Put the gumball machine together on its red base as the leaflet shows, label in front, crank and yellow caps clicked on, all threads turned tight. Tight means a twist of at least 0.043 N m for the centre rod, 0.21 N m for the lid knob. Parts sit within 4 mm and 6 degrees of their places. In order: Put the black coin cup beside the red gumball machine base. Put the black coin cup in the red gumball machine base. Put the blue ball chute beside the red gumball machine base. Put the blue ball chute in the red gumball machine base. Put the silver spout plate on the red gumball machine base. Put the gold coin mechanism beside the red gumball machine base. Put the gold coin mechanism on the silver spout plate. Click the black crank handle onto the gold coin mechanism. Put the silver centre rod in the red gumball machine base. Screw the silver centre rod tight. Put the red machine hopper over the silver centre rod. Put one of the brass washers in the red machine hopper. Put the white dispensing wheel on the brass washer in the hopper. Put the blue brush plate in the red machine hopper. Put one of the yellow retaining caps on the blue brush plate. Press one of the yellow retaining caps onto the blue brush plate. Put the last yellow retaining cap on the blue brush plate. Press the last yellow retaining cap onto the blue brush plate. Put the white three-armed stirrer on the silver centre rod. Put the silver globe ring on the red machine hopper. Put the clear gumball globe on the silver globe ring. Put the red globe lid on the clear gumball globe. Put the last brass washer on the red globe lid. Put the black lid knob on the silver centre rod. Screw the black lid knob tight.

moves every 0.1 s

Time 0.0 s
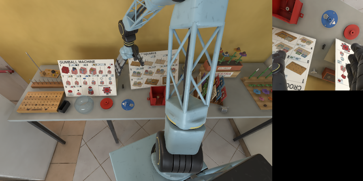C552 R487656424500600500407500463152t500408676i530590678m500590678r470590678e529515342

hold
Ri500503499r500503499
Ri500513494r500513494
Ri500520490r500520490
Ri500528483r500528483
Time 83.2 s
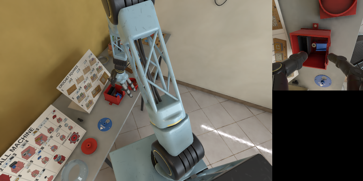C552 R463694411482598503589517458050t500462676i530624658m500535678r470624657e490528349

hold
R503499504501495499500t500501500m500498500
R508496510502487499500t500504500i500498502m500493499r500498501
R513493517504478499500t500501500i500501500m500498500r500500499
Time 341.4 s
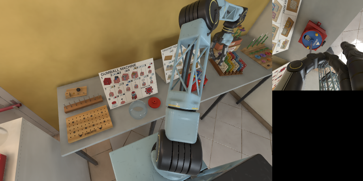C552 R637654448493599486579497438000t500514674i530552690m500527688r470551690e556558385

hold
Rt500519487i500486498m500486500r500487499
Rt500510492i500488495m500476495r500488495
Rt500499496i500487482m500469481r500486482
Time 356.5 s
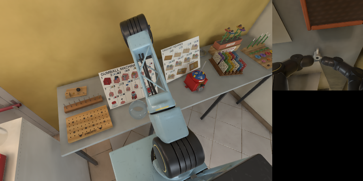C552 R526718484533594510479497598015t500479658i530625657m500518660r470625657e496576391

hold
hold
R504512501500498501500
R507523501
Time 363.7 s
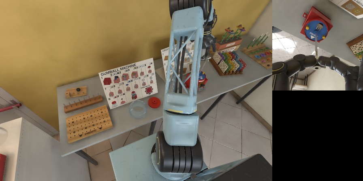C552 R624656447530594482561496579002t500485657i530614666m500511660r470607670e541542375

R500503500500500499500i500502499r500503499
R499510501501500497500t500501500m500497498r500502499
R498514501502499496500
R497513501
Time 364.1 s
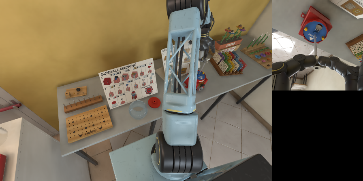C552 R623660448533593484560492580003t500485658i530615665m500511660r470610669e539543376

R499507499501500498500
R501504499
hold
hold
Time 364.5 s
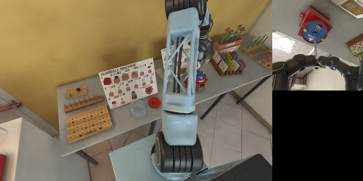C552 R623662448534593484560491579003t500485658i530615666m500511660r470610668e538544377

hold
R500504500
R500509500
R500511500
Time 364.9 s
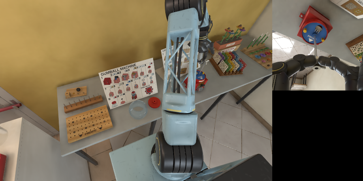C552 R624664448534593484560491579003t500485658i530615666m500511660r470610668e538544377

R500508500
R500504500
hold
Rt500502499m500497499
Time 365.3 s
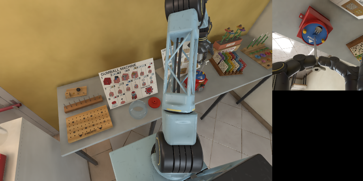C552 R624665448534593484560491579002t500485658i530615666m500510660r470610668e538545378

Ri500500499m500496499r500498501
Rt500503498i500499501m500495498r500496502
R499501500i500498502r500494504
Ri500498501r500492504
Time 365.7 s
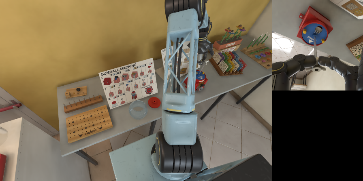C552 R623665448534593484560491579002t500485657i530611668m500510660r470605671e538545378

Ri500498502r500492504
R499501500t500503499i500496502r500494503
R499501499i500495503r500495502
R500501499i500498501r500496502
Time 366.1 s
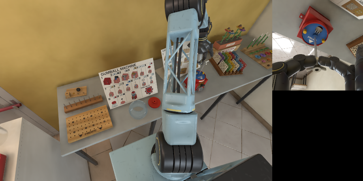C552 R623665448534593484560491579002t500485657i530603674m500510660r470597675e538545378

hold
R501501500
R501501501
hold
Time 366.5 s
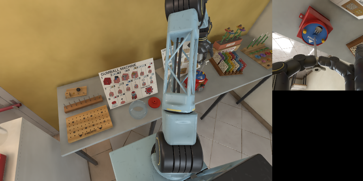C552 R624665448534593484560491579002t500485657i530603674m500510660r470595676e538545378

R500501501
hold
R499501501
R498501500
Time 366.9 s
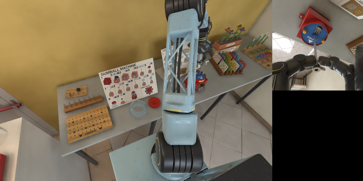C552 R624665448534593484560491579002t500485657i530603674m500510660r470595676e538545378

R499501500
hold
R500501500
hold
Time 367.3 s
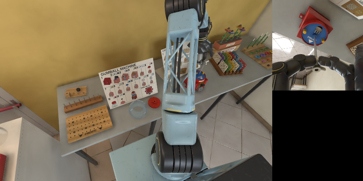C552 R624665448534593484560491579002t500485657i530603674m500510660r470595676e538545378

hold
R500496500
R500492500
R500492500
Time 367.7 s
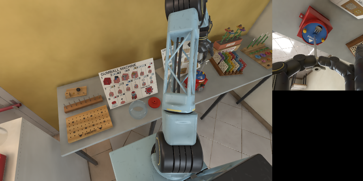C552 R623664448534593484560491579002t500485658i530603674m500510660r470595676e538545378

Rt500502499i500508495m500497499r500504498
Ri500510493r500509496
Ri500511493r500511495
Ri500508494r500509495
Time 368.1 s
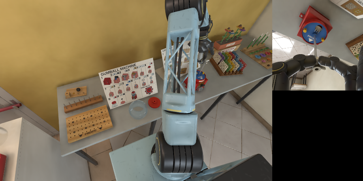C552 R624663448534593484560491579002t500485658i530611668m500511660r470605672e538544377

R500501500502499502500
R500502500505498504500r500504497
R500502499506498504500i500499500
R500502499506498503500
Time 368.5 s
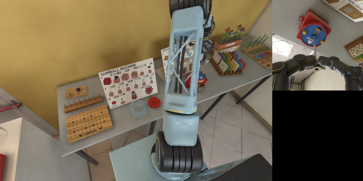C552 R623664448531595491559489580002t500485658i530613666m500511660r470609669e540542375

R499505500504498502500i500497502
R500506499502499502500i500497502
hold
R500502500
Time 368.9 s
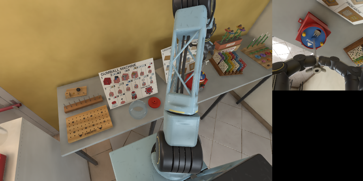C552 R623666448529596494558488581002t500485657i530611668m500511660r470609668e542540373

hold
Ri500497502m500496498r500498501
Rt500502499i500495503m500495497r500496503
R499501500t500503499i500492504m500494497r500493504
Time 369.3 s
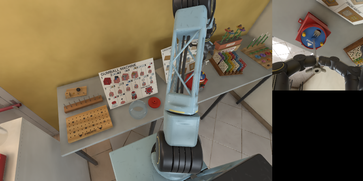C552 R623666448529596494558488581002t500486657i530607670m500510660r470607670e542540373

Ri500492505r500492505
Ri500492504r500493504
Ri500493504r500493503
R500501499
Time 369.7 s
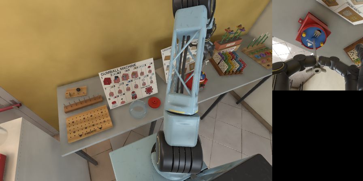C552 R623666448529596494558488581001t500486657i530598675m500510660r470598675e542540373

Ri500496502r500496502
hold
R501501500
R501501501
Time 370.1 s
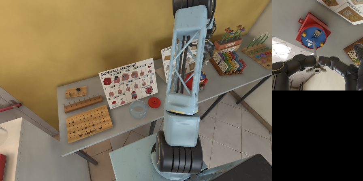C552 R624666448529596494558488581001t500486657i530595676m500510660r470595676e542540373

R501501501
R500501501
hold
R499501501
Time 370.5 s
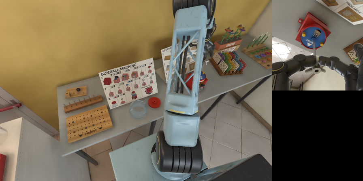C552 R624666448529596494558488581001t500486657i530595676m500510660r470595676e543541374

R499501500
hold
hold
R500501500
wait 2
